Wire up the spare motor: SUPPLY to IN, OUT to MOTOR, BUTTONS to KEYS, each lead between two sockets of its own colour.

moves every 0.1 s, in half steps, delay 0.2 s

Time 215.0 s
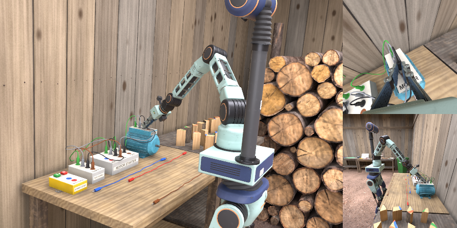C511 R472617749447565555572499570013e553509667

R503506500493500493510
R503504500
R503502500
hold
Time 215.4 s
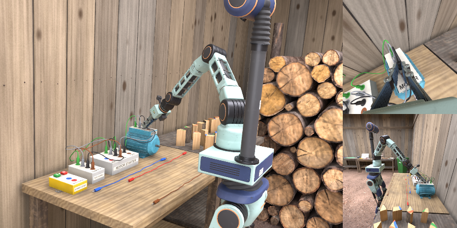C511 R472616749448567554571499570013e552508667

R502496496500500500508
R516482481499502498500
R533464467495506496500
R541464461487514489500
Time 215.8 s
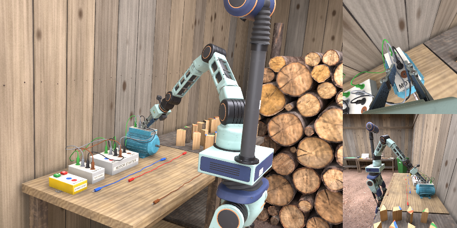C511 R473616748449568553572499570031e552507666

R542478465481522484500
R535488470478526484500
R537494476480528485500
R538500480479530488500
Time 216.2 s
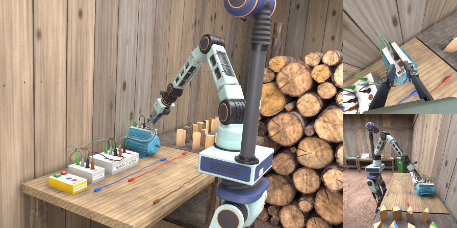C511 R482610740462577551580499560031e548496654

R536504482479532488500
R536508482479532488500
R536510482477532489500
R540514481476530490500
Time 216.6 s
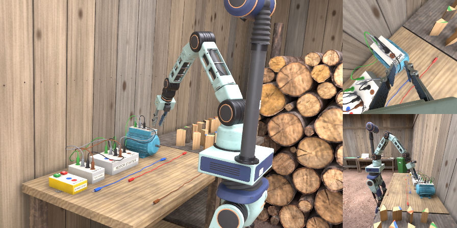C511 R490610736480587545591500541031e535493644

R545516480473526490500
R551518478469518490500
R554520476467508492500
R551518478468492493500
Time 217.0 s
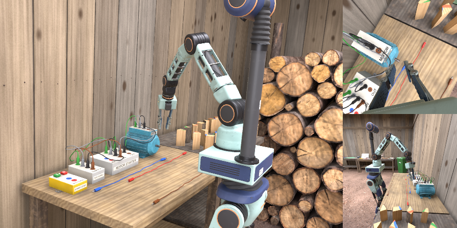C511 R500612731495595530598499521031e530495642

R542514480474478494500
R534510486479470495500
R528510487484466494500
R526510489485464493500
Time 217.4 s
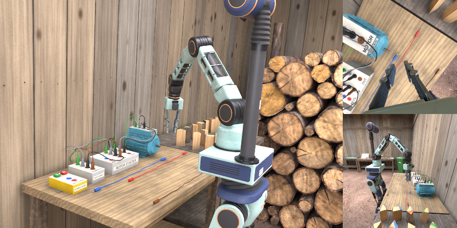C511 R510616727499600509596499530031e534498650

R523508491487464492500
R523506491490464493500
R522506489490464493500
R522506489489464491500
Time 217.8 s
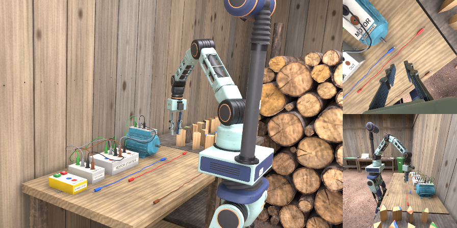C511 R515617724503600498584499554031e538501655

R521508492490464490500
R521508492492464489500
R522508489492464489500
R520506490493466490500
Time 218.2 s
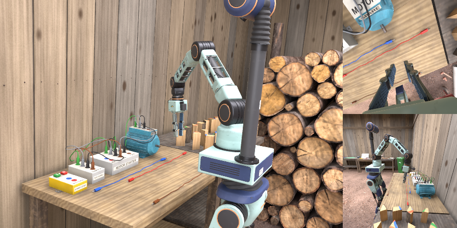C511 R520619722511599492566499575031e538503657

R521506492493464487500
R523508491493464487500
R522508489495466486500
R526508489496466483500
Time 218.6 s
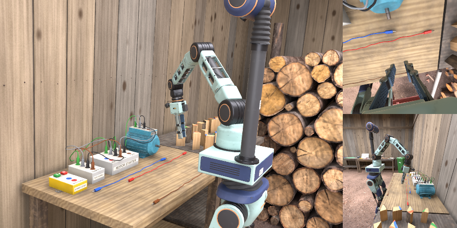C511 R525620720522597491543499590031e537504658

R527508490496466483500
R529510489496466483500
R531510488497466482500
R534510486499468478500
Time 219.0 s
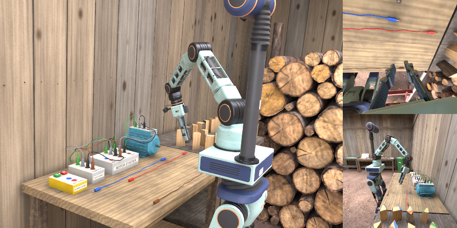C511 R531622718535594494518499598031e535504657

R535510487501470477500
R537510486503470476500
R537510486503470476500
R538512485503470476500
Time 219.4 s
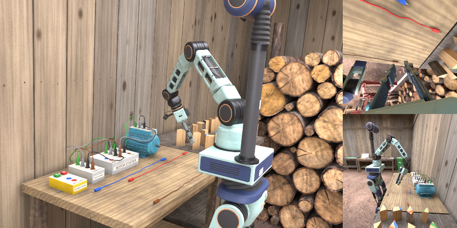C511 R538624715549587504493499600031e530504654

R538512485505470479500
R541512485506466484500
R543512484506464488500
R543514484503464493500
